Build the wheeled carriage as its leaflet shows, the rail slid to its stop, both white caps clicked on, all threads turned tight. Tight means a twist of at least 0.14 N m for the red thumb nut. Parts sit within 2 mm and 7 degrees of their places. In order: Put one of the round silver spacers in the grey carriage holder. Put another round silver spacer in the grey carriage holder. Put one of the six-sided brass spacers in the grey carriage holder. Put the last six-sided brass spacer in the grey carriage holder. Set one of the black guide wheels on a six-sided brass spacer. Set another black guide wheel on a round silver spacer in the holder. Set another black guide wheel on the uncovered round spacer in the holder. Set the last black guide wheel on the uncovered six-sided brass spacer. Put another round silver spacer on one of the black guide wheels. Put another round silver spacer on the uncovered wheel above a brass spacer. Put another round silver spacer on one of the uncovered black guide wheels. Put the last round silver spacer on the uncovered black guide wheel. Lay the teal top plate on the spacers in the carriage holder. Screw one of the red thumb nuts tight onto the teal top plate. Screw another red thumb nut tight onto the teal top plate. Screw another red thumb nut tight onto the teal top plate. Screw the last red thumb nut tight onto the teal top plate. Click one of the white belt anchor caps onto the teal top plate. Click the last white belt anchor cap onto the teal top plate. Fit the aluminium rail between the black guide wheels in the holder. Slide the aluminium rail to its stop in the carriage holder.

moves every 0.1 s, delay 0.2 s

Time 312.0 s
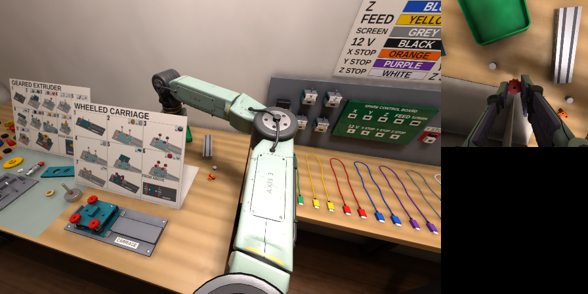C541 R452605382500600500600500504022e523557327

R498432497500471499500
R497432495500468499500
R495432493500467500500
R492435488500466500500
R488440481500464500500e475470488
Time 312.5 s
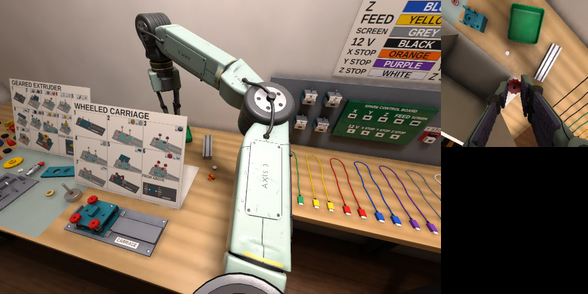C541 R451570380500600500584500553022e514542324

R479461466500463499500e487476488
R470482452500462500500
R466499445500463500500
R466507445499463500500
R468521447499463500500
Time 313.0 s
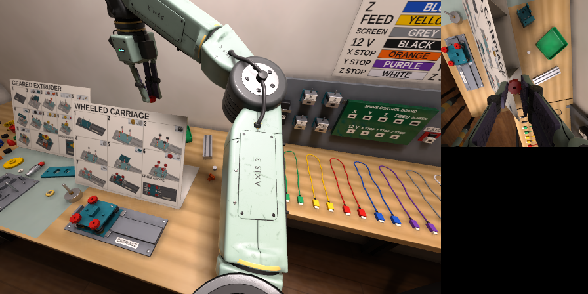C541 R440552361500600501535499594022e509532319

R469534450499463500500
R473546457499465500500
R475552460499466500500
R477554463499468501500
R477555462499469501500
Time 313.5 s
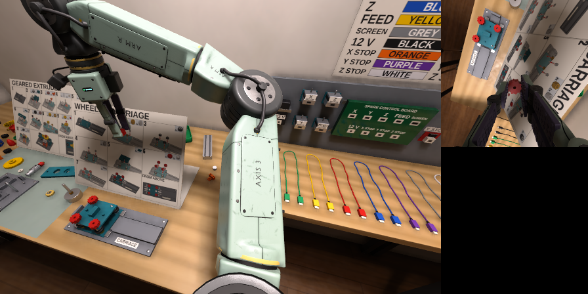C541 R425569337501600501472499596022e508541324

R478555463499472500500
R479553465499476500500
R482554471499479501500
R487550480500484501500
R492540488500490501500
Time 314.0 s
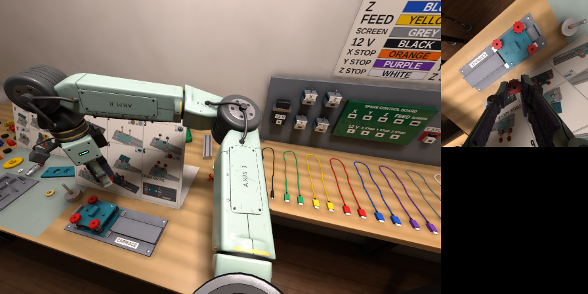C541 R414597319500600500431500572022e501556330

R496527494
R499513499
R501505500
hold
hold
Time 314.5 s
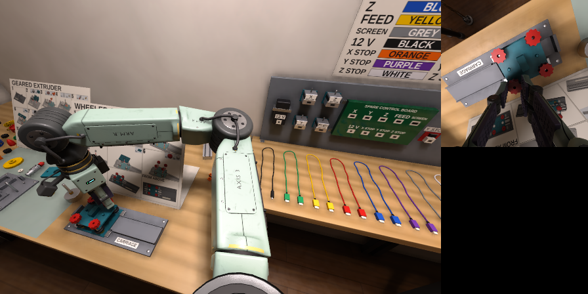C541 R412610316500600500425500566022e500562332

hold
R500500501
R500501501
R500503501
R500504500
R500505500
R500505500
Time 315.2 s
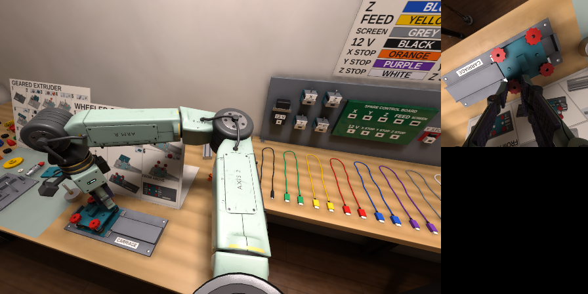C541 R412611316500600500425500566022e500563332

hold
hold
R500501500500524500500e500497499
R500501500500548500500
R500501500500559500500
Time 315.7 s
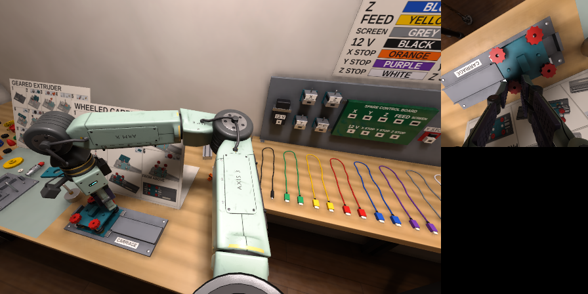C541 R412612316500600500427500568022e500563332

R500501500500562500500
R500501500500561500500e501487497
R500500500500562499500
R500500500499562500500
R500500500500562500500
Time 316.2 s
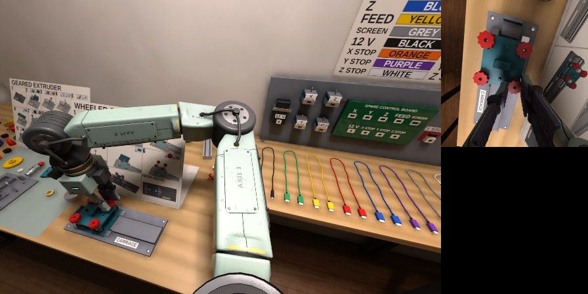C541 R412612316500600500522500597022e501556330

R500500500500561500500e501485495
R500500500500561500500e500498499
R500500500500562500500
R500500500499562500500e500506502
R500500500499560500500e499503501
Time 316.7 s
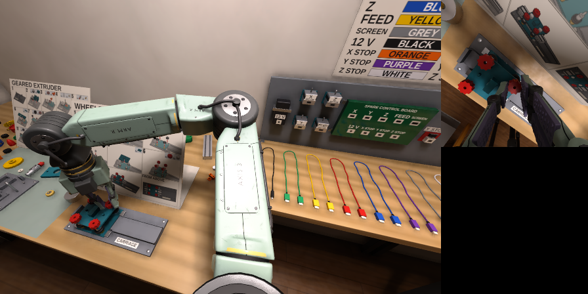C541 R412612316500600500597500525022e502550328

R500500500499560500500
R500500500500562499500
R500500500500558499500e499484494
R500500500500537500500
R500500500500515500500
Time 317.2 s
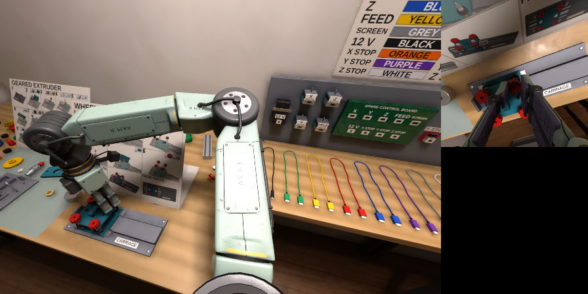C541 R412612316500600500568500426022e502546327

hold
hold
R500500500500498500510
R500500500500494500507
R500500500500474500500
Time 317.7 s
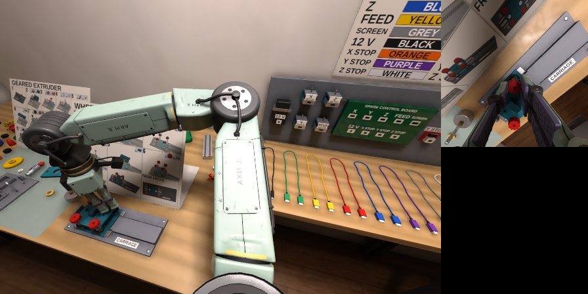C541 R412612316500600500549500413022e502545326

R500500500500453500500
R500500500500441500500
R500500500500439500500
R500500500500439500500
R500501500500439500500
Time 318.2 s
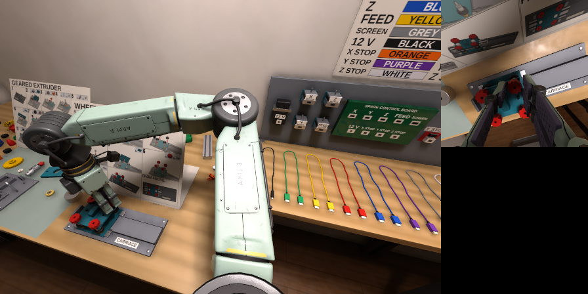C541 R412612316500600500593500462029e502552329

R500500500500440500500e497518505
R500500500500439500500
R500500500500439500500
R500501500500438500500
R500500500500439500500
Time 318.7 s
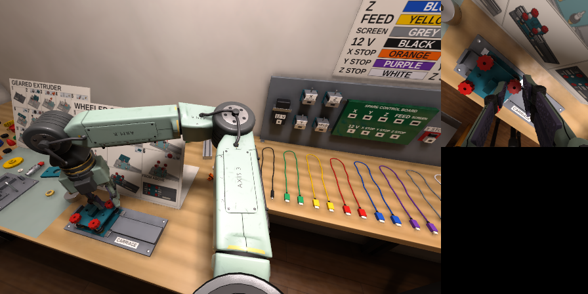C541 R412612316500600500577500563029e501560331

R500500500500440500500
R500500500500439500500e497516503
R500500500500440500500e499501500
R500500500500439500500
R500500500500443500489
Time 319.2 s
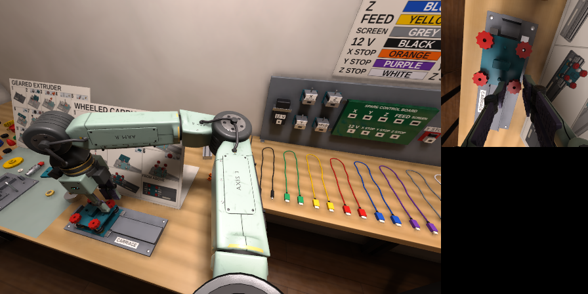C541 R412612316500600500481500598029e500566332

R500500499499464501500
R500501500500490500500
R500500501500522500500
R500500501500547500500
R500500501500559500495
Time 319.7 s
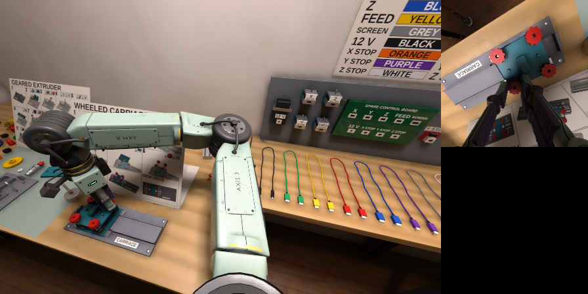C541 R412612316500600500429500570022e500566332

R500500501500562500500
R500500501500561499500
R501500501500561499500
R501500500500562499500
R501500500501561499500
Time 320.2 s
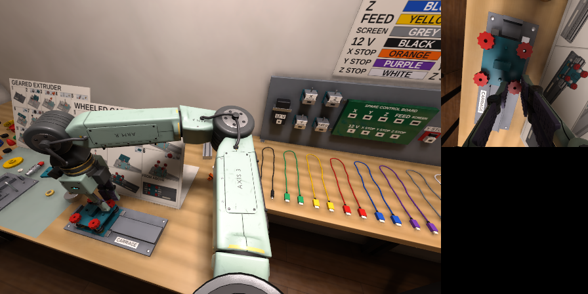C541 R412612316500600499523501597022e501558331

R501500500500561499500
R501500500500562499500
R501500500500562499500e500495499
R501500500500561500500e501502501
R501500500500561500500e500502501
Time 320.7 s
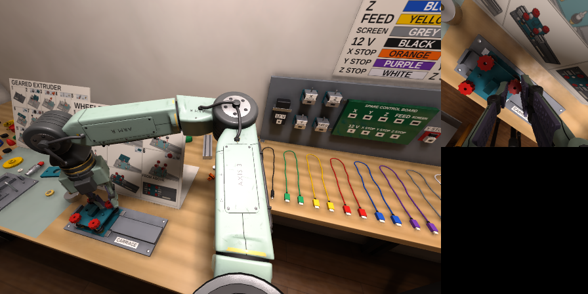C541 R412612316500600500597500525022e502550328

R500500499500561499500e499503501
R500500499500562499500
R500500499499557500500
R500499499499536500500
R500499499500515500500
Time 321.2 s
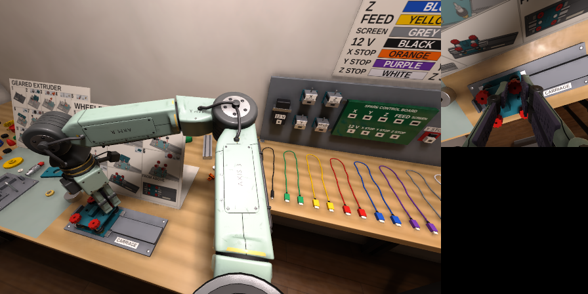C541 R412612316500600500568500427022e502549328

hold
hold
R500500499499499500510
R500500499499494500507
R500500499500474500500
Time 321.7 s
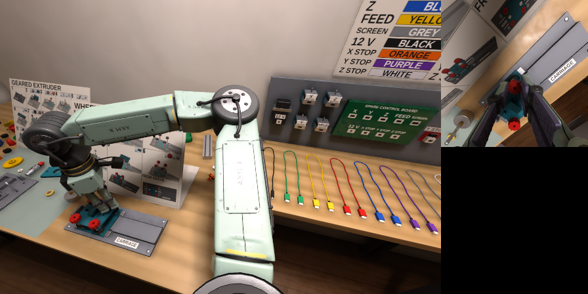C541 R412612316500600500549500413022e502547327

R500500500500453500500
R500500501500442500500e499521507
R499500500500439500500
R499500500500439501500
R500500500500440500500
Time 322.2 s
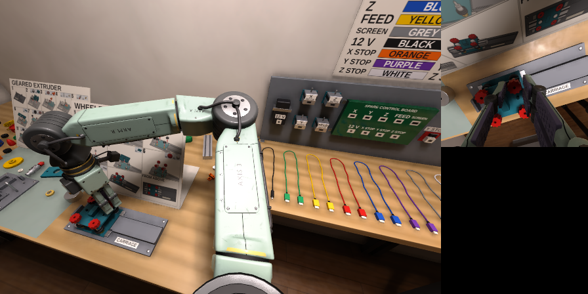C541 R412612316500600500593500462029e501554330

R501500500500439500500
R500500500500439500500
R500500500500439500500
R499500500500439500500e497517504
R500500500500438500500
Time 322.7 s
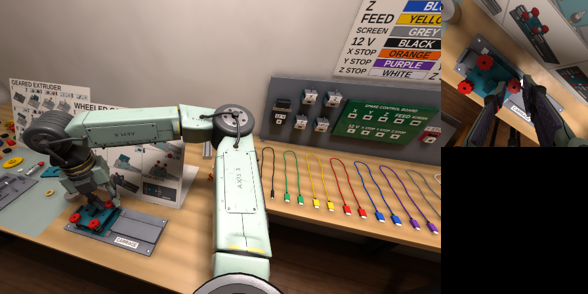C541 R412612316500600500577500563029e500561331

R500501500500439500500e499510502
R500501500500439501500e502496499
R500500500500440500500
R500499500500439500500
R500500500500444500489e499505501
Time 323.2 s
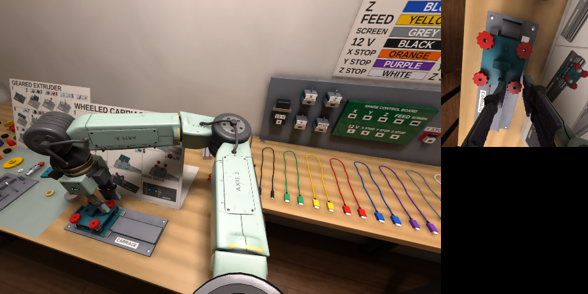C541 R412612316500600500480500598029e500565332

R500500500500464500500
R500500500500491500500
R500500500500523500500
R500500500500547500500
R500500500500558500495
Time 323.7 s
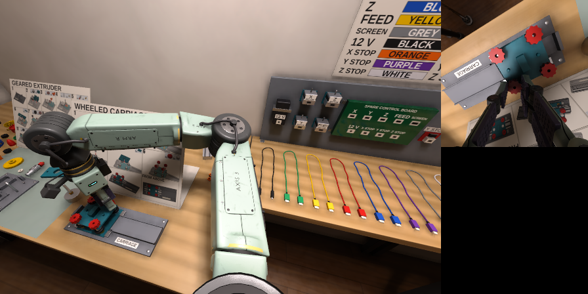C541 R412612316500600500429500571023e500565332

R500500500500560500500
R500500500500561500500
R500500500500562500500
R500500500500562500500
R500500500500562500500
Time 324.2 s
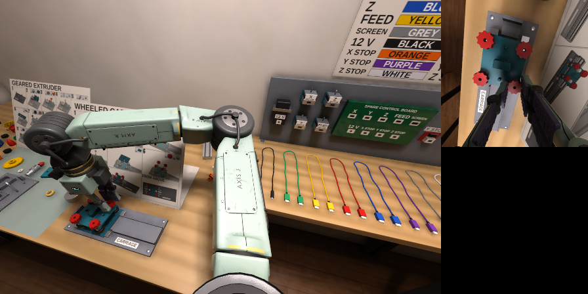C541 R412612316500600500523500597022e501558331

R500500500500561499500
R500500500500560499500e500488496
R500500500500561500500e500498499
R500500500500560500500
R500500500500560500500e500503501
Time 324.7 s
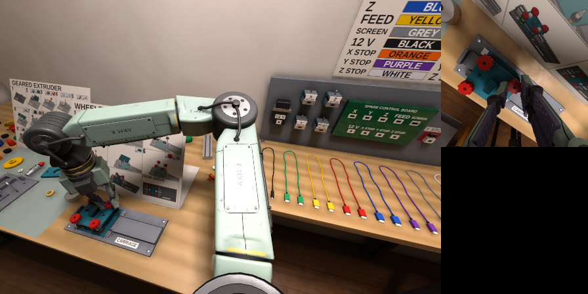C541 R412612316500600500597500524022e502551329

R500500500500561500500e500502501
R500500500500561500500
R500500500500558500500
R500500500500538500500
R500500500499515500500
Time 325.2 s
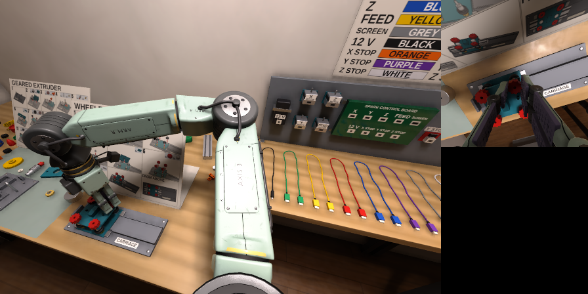C541 R412613316500600500568500427022e502548327

hold
R500500500500500500500
hold
R500500500500500500510
R500500500500499500507
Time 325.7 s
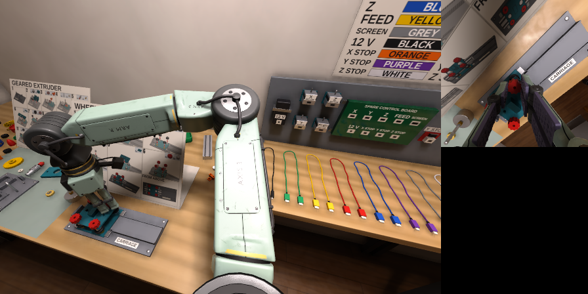C541 R412613316500600500550500413022e502546327

R500500500500494500500
R500500500500475500500
R500500500500454500500e499517506
R500500500500442500500
R500500500500439500500
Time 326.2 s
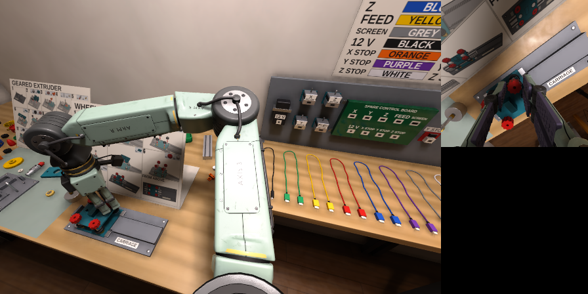C541 R412612316500600500575500434030e502550328

R500500500500438500500
R500500500500439500500
R500501500500440500500
R500500500501439501500e498517504
R500500500500439501500
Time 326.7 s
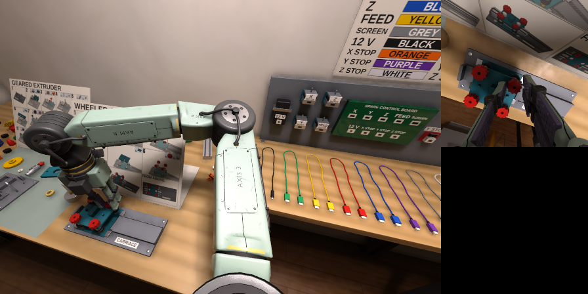C541 R412612316500600500593500536030e501558331

R500500500500438500500
R500500500500439500500
R500500500500440500500
R500500500500440500500e500503501
R500500500500439500500e500499500
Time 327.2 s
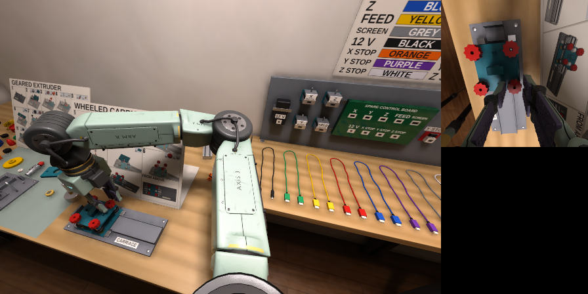C541 R412612316500600500513500599030e500565332

R500500500500439500500
R500501500500442500489
R500500500500464501500
R500500500500491500500
R500500500500523500500
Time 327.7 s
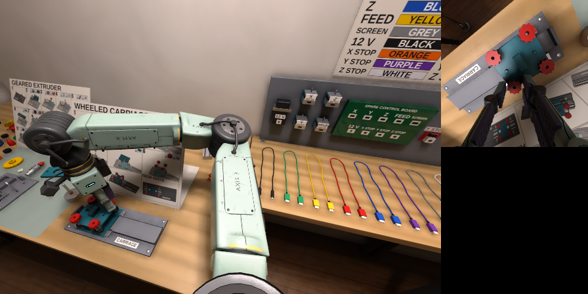C541 R412612316500600500427500568024e500567332

R500500500500547500500
R500500501500559500500
R500500501500562500495
R500500501500561499500
R500500501500560499500
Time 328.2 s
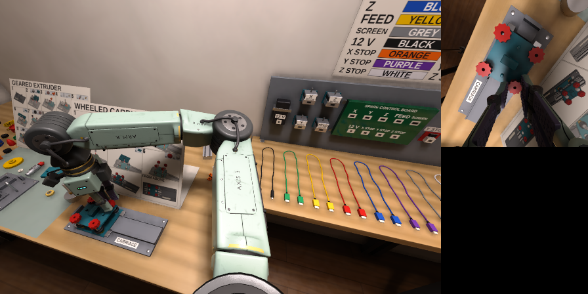C541 R412612316500600500492500600022e501562332

R500500501500561499500e502487497
R500500501501561500500
R500500500501561500500
R500500500500560499500
R500500500500561499500
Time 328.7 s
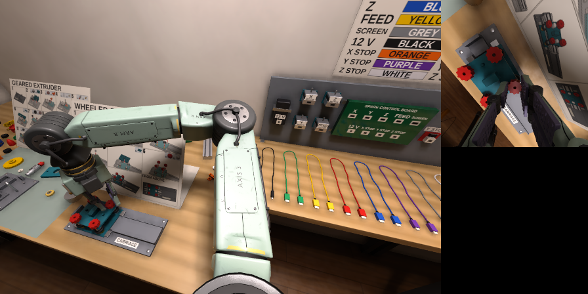C541 R412612316499600500584501554022e502555330

R501500500500561499500e500495498
R501500500500560500500e500500500
R501500500500562500500
R500500500500562499500
R500499500500558499500e499483493
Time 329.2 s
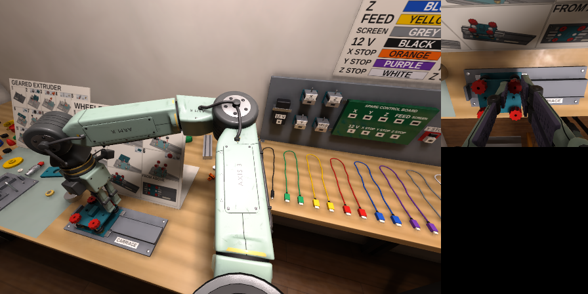C541 R412613316499600500588500452022e502549328

R500499500500538500500
hold
hold
R500499500500500500500
R500499500500500500510
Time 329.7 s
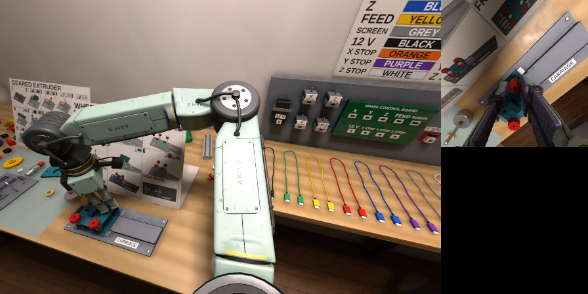C541 R412612316500600500550500413022e502545326

R500500500500499500507
R500500500500494500500
R500501500500475500500
R500500500500454500500
R500500500500442500500
R500500500500439500500
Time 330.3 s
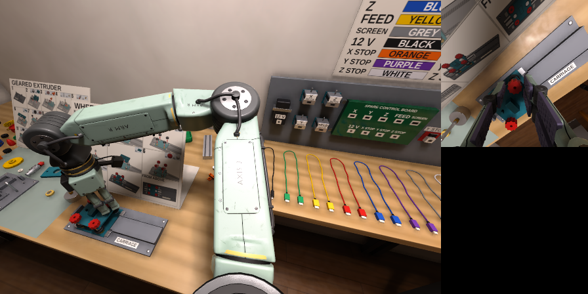C541 R412612316500600500568500427031e502547327

R500500500500439500500
R500500500500439500500e498519506
R500500499500439500500
R500501499500439500500
R500500500500440500500
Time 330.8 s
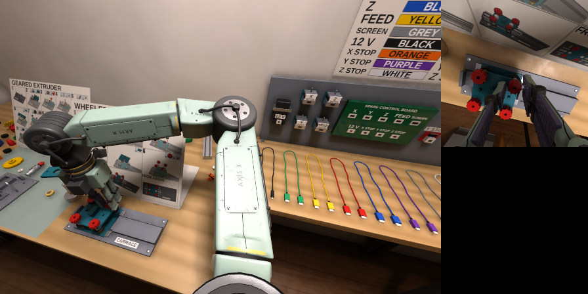C541 R412612316500600500597500526029e501557330

R500500500500440500500
R500500500500439500500e498518504
R500500500500439500500
R500501500500438500500
R500500500500439500500e500500500
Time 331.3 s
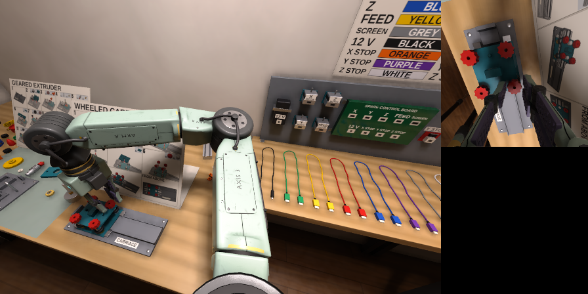C541 R412612316500600500524500597029e500565332

R500500500500440500500e501494499
R500500500500443500489
R500500500500463501500
R500500500500490501500
R500500500500523500500
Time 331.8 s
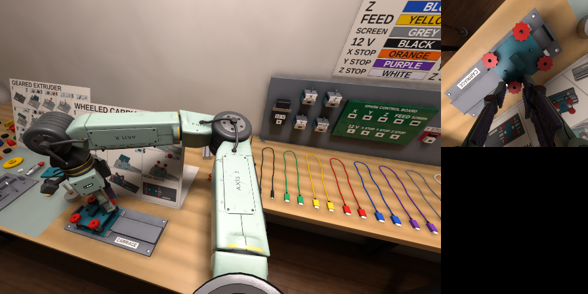C541 R412613316500600500429500570027e500566332

R500500501500547499500
R500500501500559500500
R500500500500560500495
R500500500500560500500
R500500500500562499500
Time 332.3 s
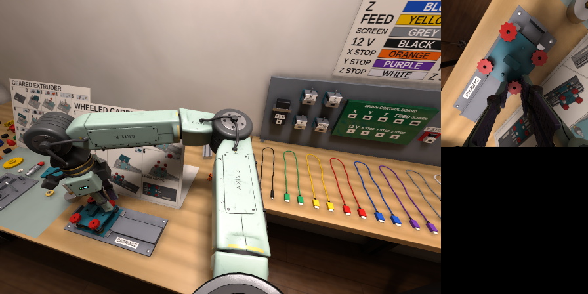C541 R412613316500600500481500598022e501561331

R500500500500561499500e500485496
R500499500500561500500
R501499500500561500500
R500499500500560500500e501484495
R500499500500561499500e499497499
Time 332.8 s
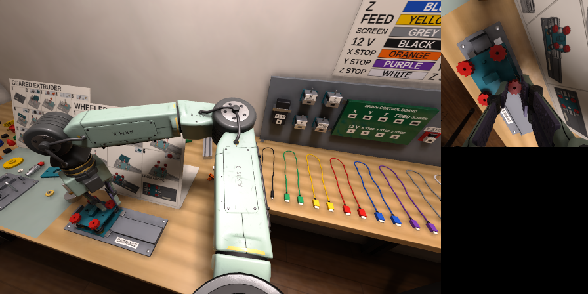C541 R412613316500600500578500563022e502552329

R500499500500561499500e499500500
R500499500500560500500e500500500
R500499500500560500500e500500500
R500499500500561500500
R500499500500558500500
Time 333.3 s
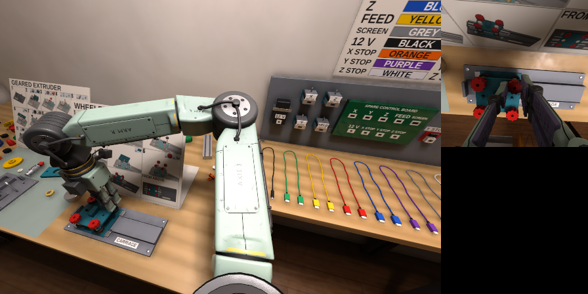C541 R412613316500600500593500462022e502551329

R500499500500537500500e500490496
R500499500500516500500
hold
hold
hold
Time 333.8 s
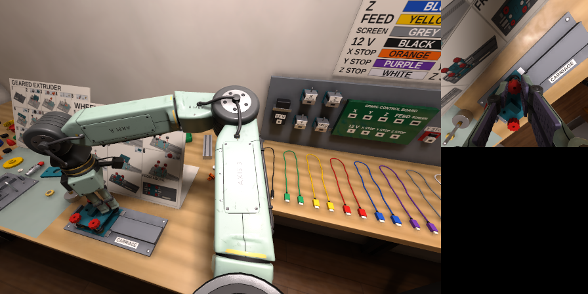C541 R412612316500600500550500413022e502547327

hold
hold
R499498500
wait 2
R499498500500499500510
R499499500500494500507
R499499500500475500500
R500500500500454500500
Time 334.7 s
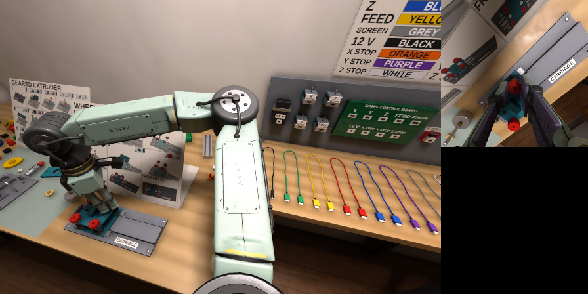C541 R412612316500600500553500415026e501547327

R500500500500442500500
R500500499500439500500
R500500499500438500500e498519506
R500500500500439500500
R500501500500439500500
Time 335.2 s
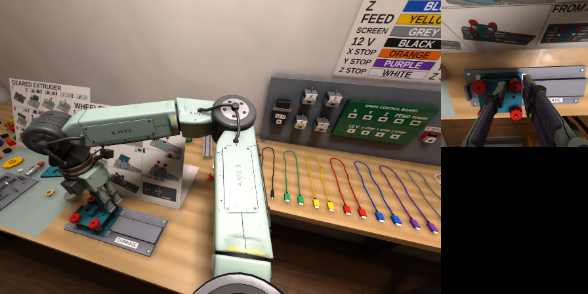C541 R412612316500600500600500493029e501555330

R500500500500438500500
R501500500500438500500
R500500500500438500500e499518504
R500500500500439500500
R500501500500438500500
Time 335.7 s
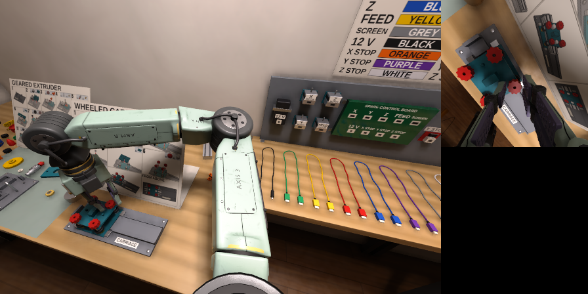C541 R412612316500600500554500584029e500563332

R500500500500439500500e500496499
R500500500500440500500
R500500500500439500500
R500500500499444500489
R500500500500464500500
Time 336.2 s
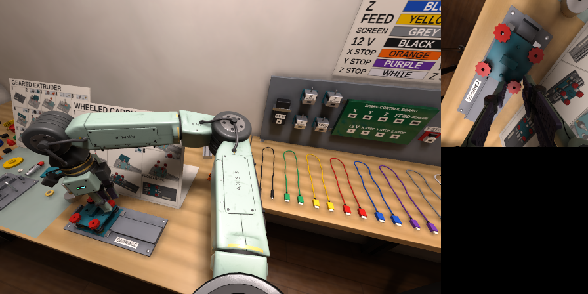C541 R412612316500600500450500587029e499566332

R500500500500490500500
R500500500500523500500
R499500501500547500500
R499500500500558500500
R499500501500562500495
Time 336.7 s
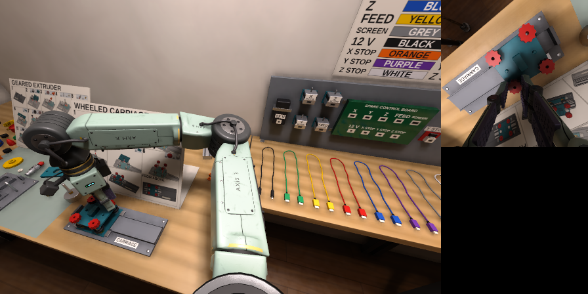C541 R412612316500600500450500587022e499565332

R500500501500561500500
R500500501501562500500
R500500500501562500500e501487497
R500500500500562500500
R500500500500560499500
